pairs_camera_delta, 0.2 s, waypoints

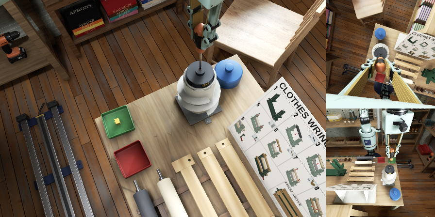R 102 -191 739, 8 41 91, 56 73 -38, 31. Camera 1034, -8 -41 -91

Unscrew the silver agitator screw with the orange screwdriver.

position x=+0 y=+1 z=+3 rotation rx=+0.1 ry=+0.0 rz=-0.3 grip=-31
